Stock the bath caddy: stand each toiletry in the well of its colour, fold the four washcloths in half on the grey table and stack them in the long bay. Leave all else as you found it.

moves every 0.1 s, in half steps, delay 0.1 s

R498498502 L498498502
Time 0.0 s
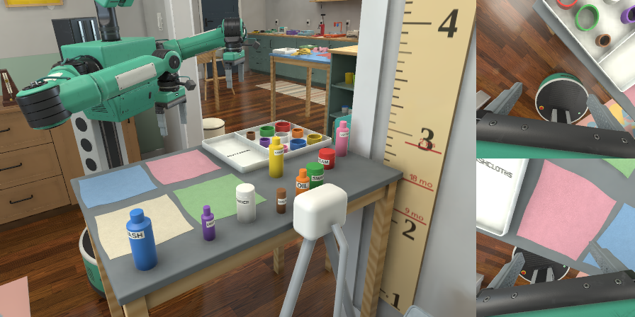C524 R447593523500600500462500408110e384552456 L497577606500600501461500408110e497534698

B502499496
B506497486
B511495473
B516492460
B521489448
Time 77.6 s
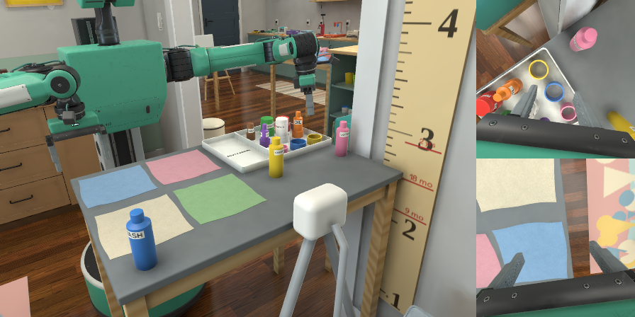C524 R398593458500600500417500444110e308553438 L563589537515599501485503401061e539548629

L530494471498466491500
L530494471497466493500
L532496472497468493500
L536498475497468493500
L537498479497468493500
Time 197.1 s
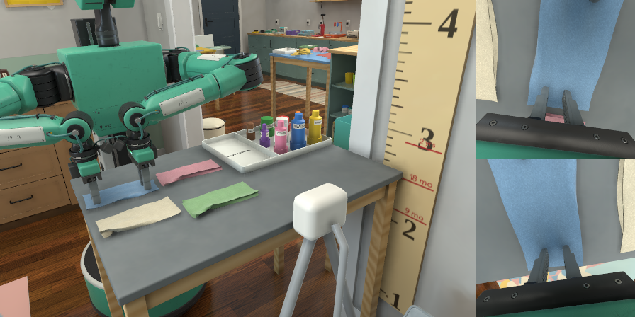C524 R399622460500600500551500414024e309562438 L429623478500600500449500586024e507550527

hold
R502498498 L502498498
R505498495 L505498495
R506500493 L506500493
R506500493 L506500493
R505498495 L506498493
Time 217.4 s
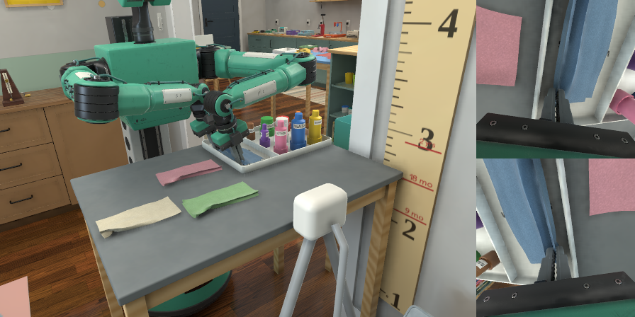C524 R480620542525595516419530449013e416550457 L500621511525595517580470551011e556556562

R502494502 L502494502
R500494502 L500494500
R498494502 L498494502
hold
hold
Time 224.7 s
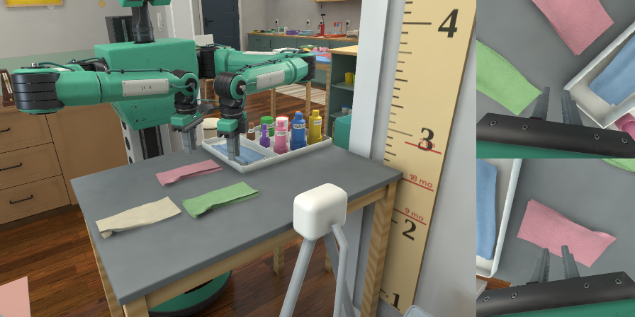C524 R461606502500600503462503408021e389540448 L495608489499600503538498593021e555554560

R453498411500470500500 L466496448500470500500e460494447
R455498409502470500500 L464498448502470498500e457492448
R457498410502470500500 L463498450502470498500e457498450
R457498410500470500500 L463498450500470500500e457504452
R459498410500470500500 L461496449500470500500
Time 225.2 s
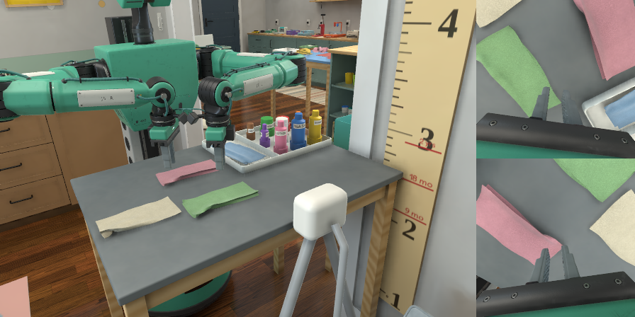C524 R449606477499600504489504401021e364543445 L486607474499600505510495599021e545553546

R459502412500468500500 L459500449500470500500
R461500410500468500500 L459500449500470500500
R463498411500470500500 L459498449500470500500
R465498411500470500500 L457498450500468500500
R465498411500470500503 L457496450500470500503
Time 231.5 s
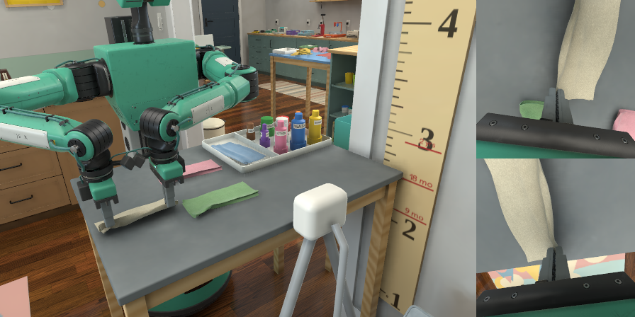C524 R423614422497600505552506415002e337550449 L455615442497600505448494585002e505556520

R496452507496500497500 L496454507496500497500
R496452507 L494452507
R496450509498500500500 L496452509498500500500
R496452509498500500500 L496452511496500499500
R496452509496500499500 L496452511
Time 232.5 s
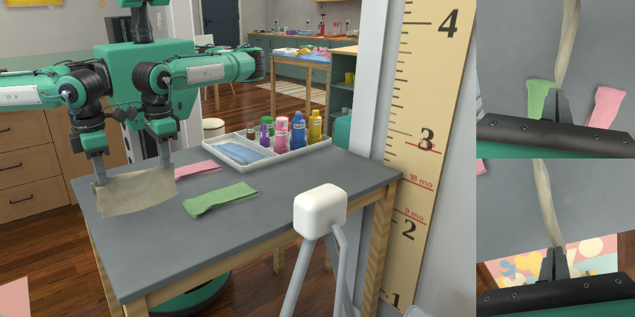C524 R423590429500600500548500412002e332542451 L455591448500600500452500588002e510544522

R538490583500528500500 L550490553500528500500
R539494588500530500500 L552496553500530500500
R541496590500530500500e537484491 L552498553500530500500
R541496590502530500500e545482491 L550496553502530500500e558500538
R543498590502530500500e549482490 L550496555502528500500
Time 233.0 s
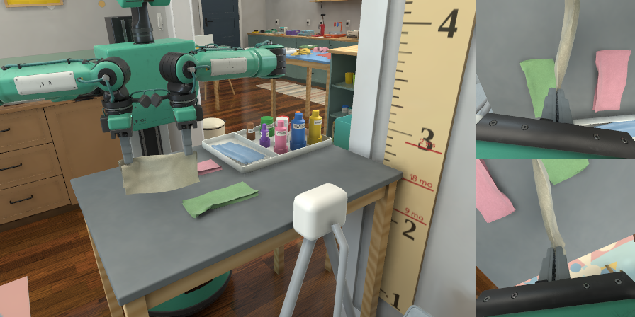C524 R433589452500600499524499403002e339539450 L469590461500600499476500597002e527544532

R545498591500528500500 L548498553500528500500
R545498591500528500500 L548498553500530500500
R545496591500530500500 L548498553500530500500
R547496591500530500500 L546498554502530500500
R549498592500530500500e580478498 L544498554502530498500
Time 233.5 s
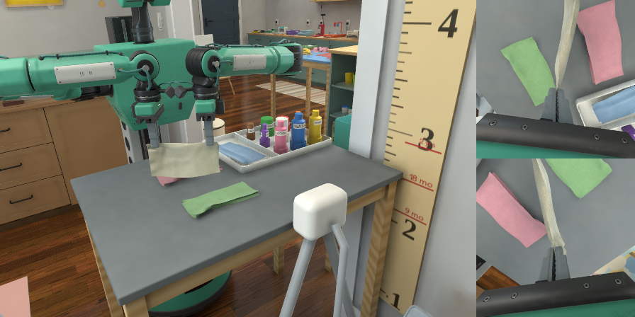C524 R445588476500600499496499400002e355534447 L482589475499600500504501600002e542544544

R549498590502530500500e585476503 L544498554500530498500
R549496590502530498500e588478508 L542498553500528500500
R551496590500530498500e591478512 L542496553500528500500
R551498590500530500500 L540496553500530500500
R552498588500530500500 L538498553500530500500e532500551
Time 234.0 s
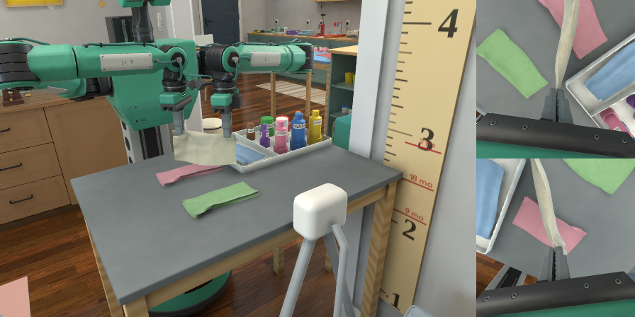C524 R458588500500600500469500405002e378527449 L493589489500600500531500595002e553546557

R553498588500530498500 L538498553500530500500
R554498586500530498500 L536496554500530500500
R554496586500528500500e596478542 L536498554502530500500
R554498586500528500500e594476550 L534498554502528500500
R556498585500530500500 L534498556500528500500
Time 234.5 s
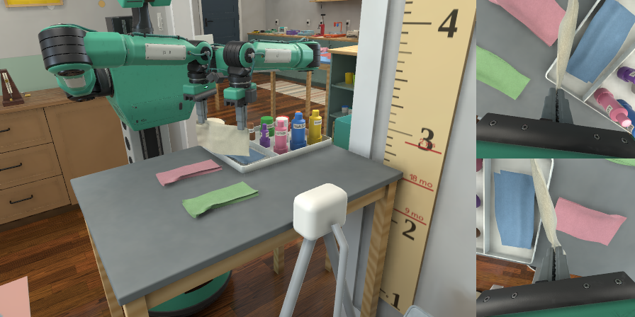C524 R473588523499600500445499417002e405521458 L504589503499600500556500583002e562547572

R556498585500530498500 L531498557500530498500
R557498583500530498500 L532496555500530498500
R557498583500530498500 L530496555500530500500
R557498579500528498500e572490568 L530500555500528500500
R551504570500522498500 L527504550500524500500
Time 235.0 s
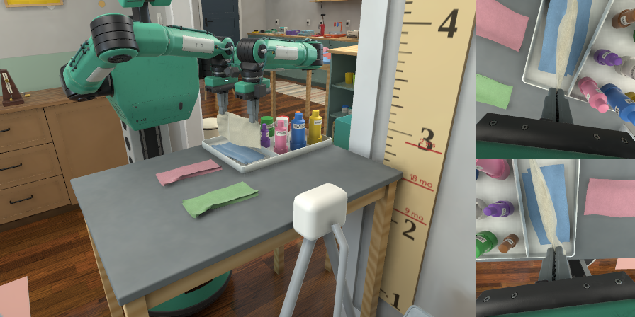C524 R489588546499600500424499435002e428517475 L513589518500600500576500565002e568549589

R544510556500518498500 L524510542500518500500
R532518535 L521518529
R521522518500504500500 L519522518
R514520511 L514520511
R511514508 L511514508500502498500
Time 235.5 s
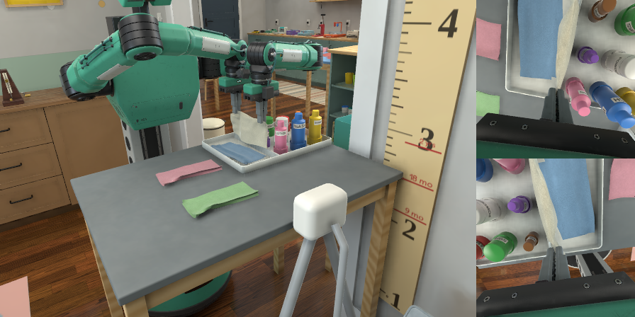C524 R499592556499600500417499444002e440518487 L520593526499600500583501556002e570552602

R505508507 L505506505
R500502502500500498500 L500502502500500500500
hold
R496498499
hold
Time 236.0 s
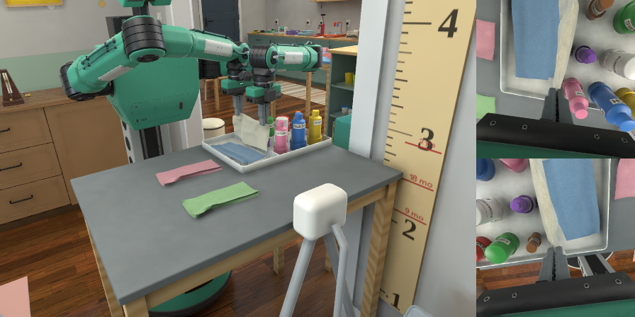C524 R500594557500600500417500444002e442519488 L521595527500600500583500556002e571553604

hold
R496498501 L496496501
R494498499 L494496499
L494498499
hold
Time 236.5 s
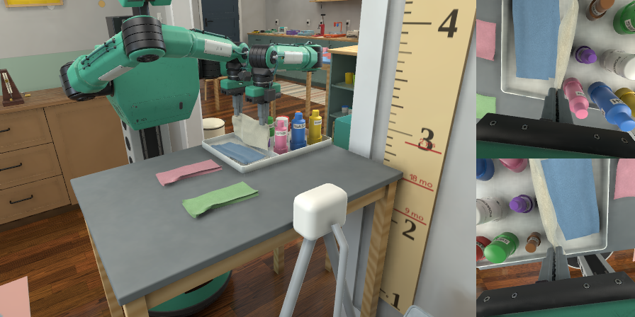C524 R500594557500600500417500444002e442519488 L520595527500600500583500556002e570553604

hold
hold
hold
hold
hold
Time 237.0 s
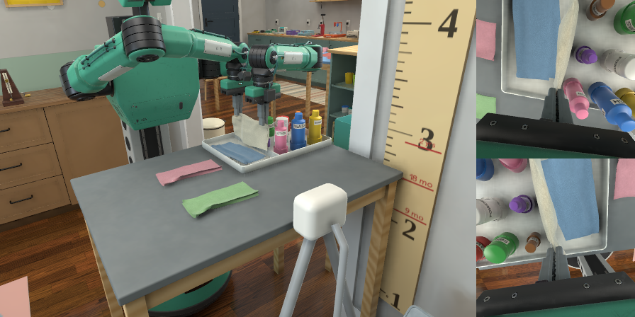C524 R500594557500600500417500444002e441519488 L520595527500600500583500556002e570553604

hold
hold
R496508501 L496506499
R494516499 L496514499
R494520499 L494520499
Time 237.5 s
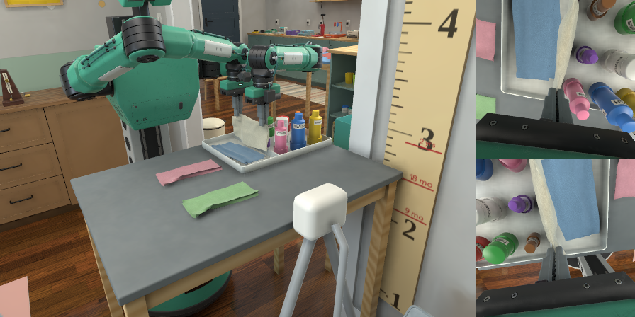C524 R499595557500600500417500444002e442519488 L520596527500600500583500556002e570553604

R493520496 L493520496500500498500
R485516493501500496500 L485516493501500496500
R480510490503500495500e482500478 L478510489503500495500e496496469
R474508487505500495500e477496475 L475508485503500495500
R473506484505500495500e475502471 L475506483503500495500
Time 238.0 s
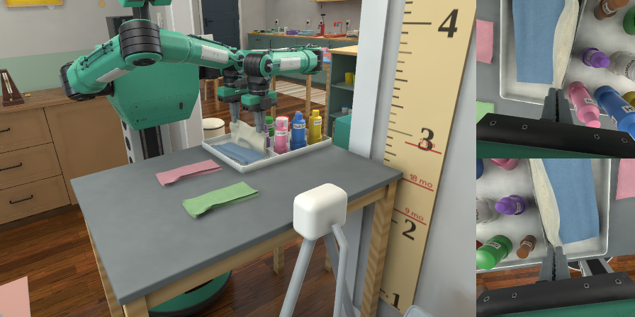C524 R496600555502600501417502444002e440521485 L517601525502600502583497556002e570555600

R475506485504500493500 L475506485506500493500
R475506485504500493500 L474506487506500493500
R474508487506500493500 L474508487504502493500
R474510487505500495500 L474510487504500493500
R476512487503500495500 L477512485504500493500
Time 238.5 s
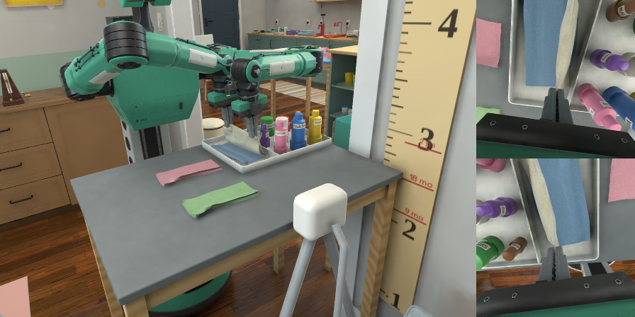C524 R490602551508599506418510444002e433521477 L511603521508599506583490555002e568554588

R476514487503502495500 L477512485503500495500
R478516487506500493500 L478514487505500495500
R478516487506500493500 L478516489506500493500
R478516487504500493500 L478518487504500493500
R480518490504500493500 L480518488504500493500
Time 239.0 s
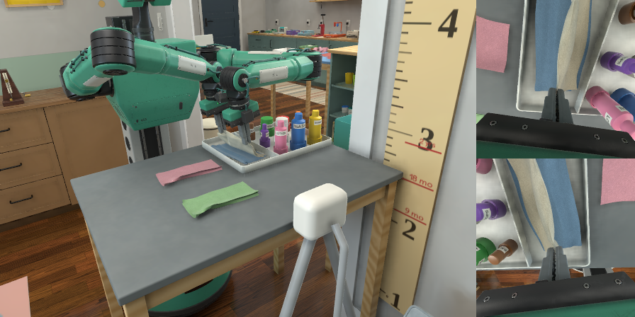C524 R485607547514599509418517445002e427524470 L505608517514599510582483555002e564555578

R481522492506500493500 L483520492506500493500e484488466
R483522492506500493500 L483522492506500493500e486472469
R485522493504500493500e481512482 L486520491504500493500e486482471
R487522493504500493500 L487520493504500493500
R491520496505500495500 L491520496504502493500
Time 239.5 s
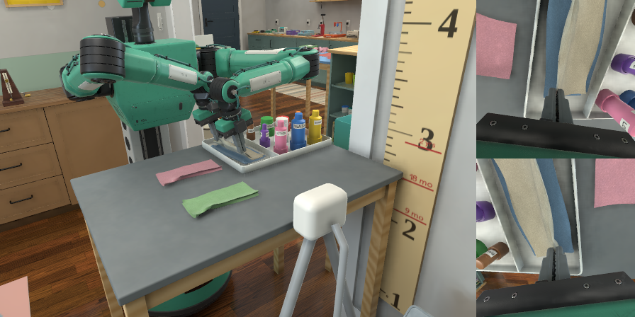C524 R481613545521597514420525446002e421528465 L501614514521597514580475554002e559553567

R491522496505500495500 L493522496503502495500
R493520496504500493500 L493520496503500495500
R492518498503500495500 L492518498503500495500
hold
hold
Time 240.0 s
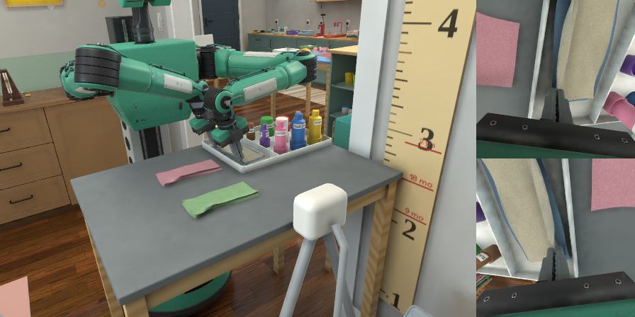C524 R479618544525595517421530446002e419532462 L500619513525595517579469553002e557555563

R498498502
hold
R498498502500500500510 L498498500500500500510
R500498502 L500498500
R504496503500500498512 L504496503500500500514
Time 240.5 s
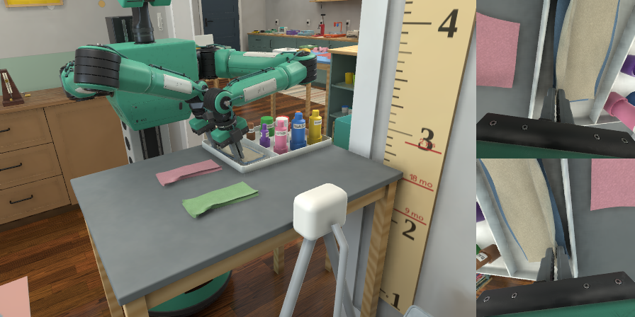C524 R479618544525595517421530446012e419533462 L500619513525595517579470553012e557555563

R504494503 L503494505
R502494502 L499492504
R500494502 L498492502
R498494502
hold
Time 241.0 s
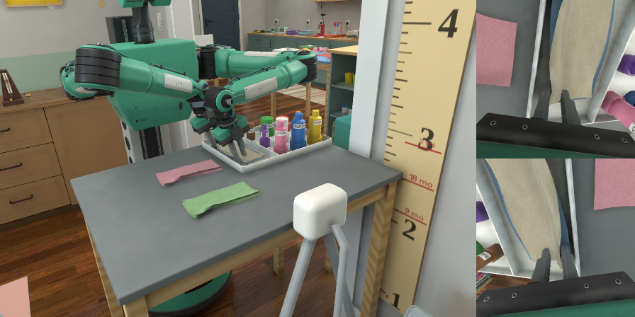C524 R480617544525595517421531447018e419532462 L501618514525595517579470553018e557555564

hold
hold
R496488499498500502500 L496486499e500486500
R494476499497500504500 L494476499498500502500e496470497
R492470498497500504500 L492470498497500504500e500460502
R491468496497500505500 L493468496497498505500e503468507
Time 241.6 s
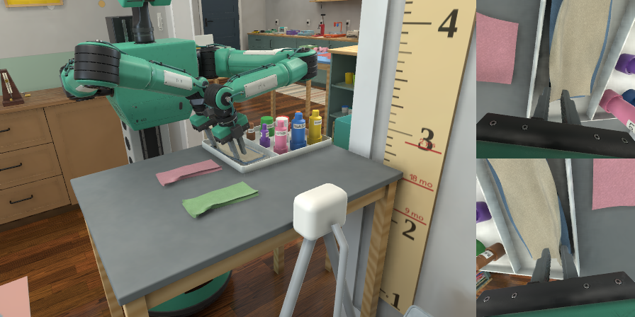C524 R480615544524596516421529446018e419530462 L500615513525596516579470553018e557551564

R490464488497498505500 L492462490497496505500e501476504
R490464480497494505500 L495460485495494505500
R485474462495484503500 L501470474495486503500
R484486448495476503500 L509484465495476503500
R484496436496472501500e447508471 L512494460496472501500
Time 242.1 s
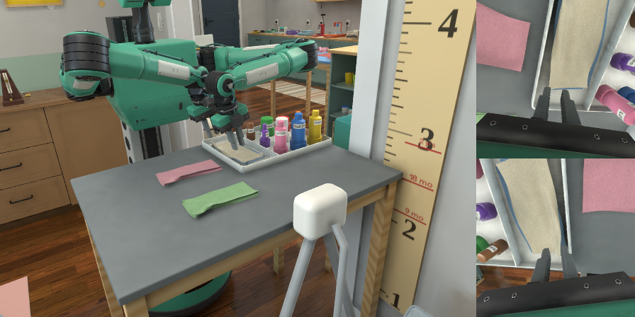C524 R477606539519597514423524441018e413525461 L500607510519597514577476559018e557545564

R488500430496470501503 L515496458496470501503
R488500430496470501500 L514496460496468501500
R488500430496470501500 L514498460496468501500
R490500429496468501500 L514498460496470499500
R490500429496468501500 L512498462496470499500
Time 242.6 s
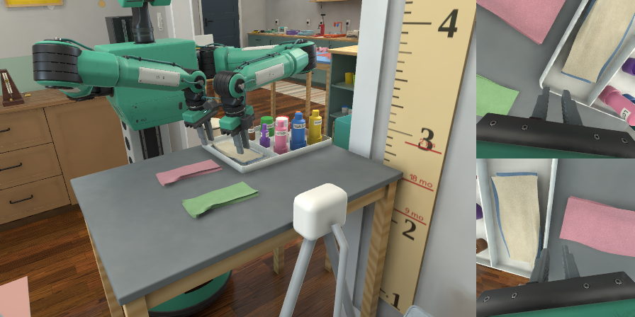C524 R474606520514598515442521421021e399529453 L504606499514598515558480579021e556546562

R490500429496470501500 L510498461496470501500
R492500427496470501500e464510489 L510496463496470501500
R495500425496470501500 L510496463496468499500
R495498425496468499503 L508498463496468499503e487496483
R495500425496468499500 L507498465496470501500
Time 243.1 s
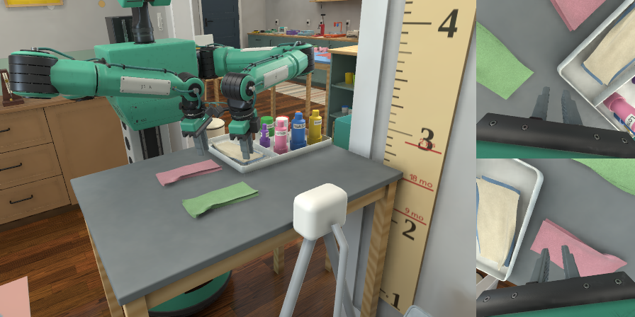C524 R472606500509598515466517407021e387532449 L507606488509598516533482593021e553547557

R497498426496470501500 L505496464494470501500
R499498426494470501500 L505498464494470501500
R501498427494468501500e491508496 L505500466496470501500
R501498425496468501500e495506497 L503500466496470501500
R501498425496470501500e496508497 L501498464496470501500
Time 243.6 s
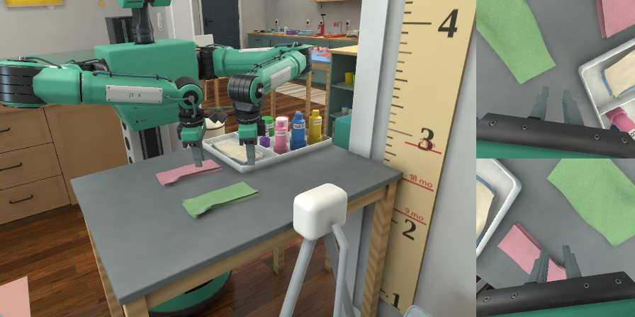C524 R472606478504599513498513401024e381536447 L509606477503599514503486599024e549547552

R503500425496470501500e500510498 L501498465496468499500
R505498425494470501503 L499498465496468499503
R505496425494470501500 L499500465494470501500
R507496426494470501500 L497500465494470501500
R507498426496468501500 L495500464496470501500
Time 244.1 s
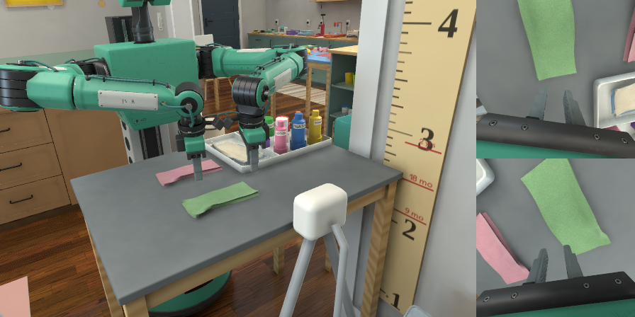C524 R473606457499600510525510404027e382539447 L509606467499600510474490596027e545548547

R508500430496470501500e520510502 L495502464496470501500
R509506436496474499500e520510502 L494508468496472501500
R508514449496478499500e520512502 L497516475496478501500
R504526470496486499500 L497526485498488500500
R500532488 L499534496498494500500
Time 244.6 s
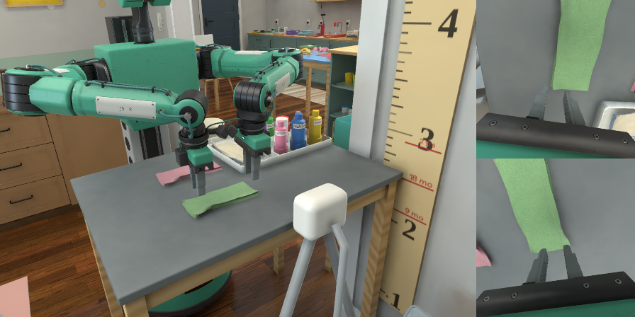C524 R475608441497600507547508412027e385541447 L508608459496600507453492588027e541550543

R500530500498498500500 L500532502
R500522502 L499524504
R500512502 L500510502
hold
L500498502
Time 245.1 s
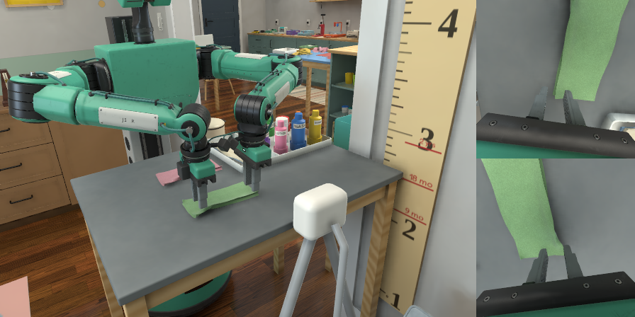C524 R476615439497600506549506413027e385545447 L508616458496600506451493587027e541554543

hold
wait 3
R501496504 L502498502
hold
R502498502
hold
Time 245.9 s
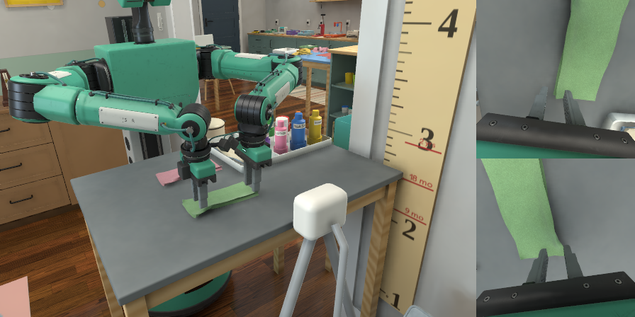C524 R476615439497600506549506413027e386545447 L508616458496600506451493587027e541554543

hold
R500502500500498500500 L499502504500498500500
R502506498500494500500 L499506506500494500500
R503508496500492500500 L499508506500492500500
R503506496500492500500 L497508504500492500500
R503508496500492500500 L497508504500492500500
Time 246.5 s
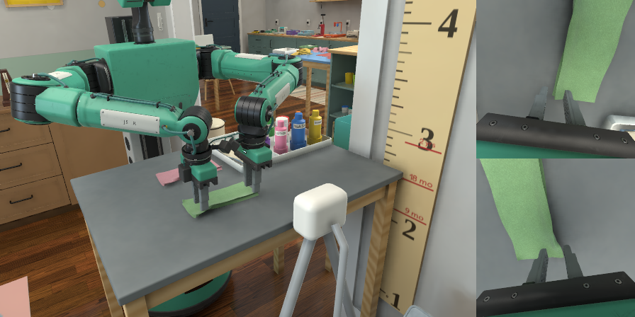C524 R476616438497600506552507415027e387546447 L508617458496600506448493585027e542555543

R505508497500492500500 L497508505500492500500e497498495
R503510496 L499510504e496502497
R500510500 L500508502
R500510502 L500512502
R500510502 L500510502
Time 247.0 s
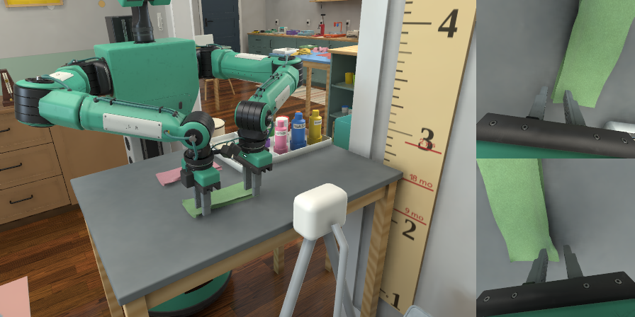C524 R477619437496600506556507418027e388548447 L508620459496600506443493582027e542556543

R500508502 L500508502
R500508502 L500508502
R500508502 L499510504
R498508502 L499508504
R498504502 L500504502
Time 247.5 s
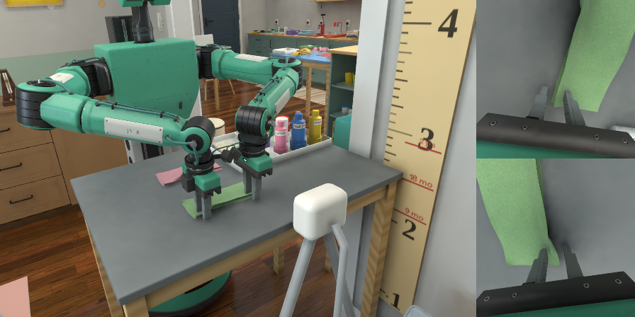C524 R477622437497600506556507418027e388549447 L508623459496600506443493582027e542557543

hold
hold
hold
R497500504500498500497 L497500504500500500497
R497500505 L497500505500500500493
R497500505500500500496 L496500507
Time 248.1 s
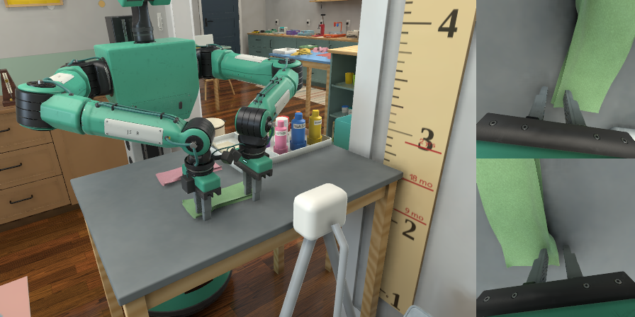C524 R477622437497600506557506418024e388549447 L508623459496600506443493582026e542558543

R496500507500500500492 L497498505500500500496
R496500507 L497498505
R497500505500500500495 L497500505500500500495
R497500505 L497498505
R497500505500500500494 L497498505500500500494
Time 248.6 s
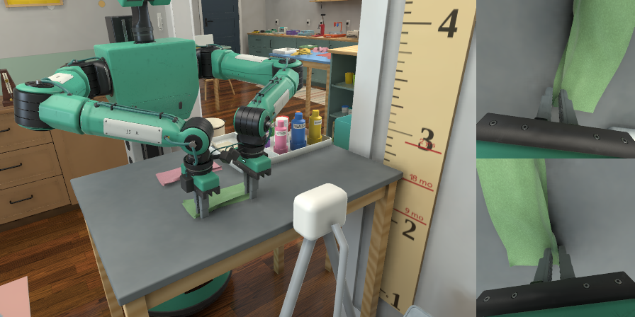C524 R476622438497600505557506418011e387549447 L507623460496600506443493582011e542558544

R494500509500500500494 L494498507500500500494
R494502511 L494500509
R494502507 L496500507
hold
hold
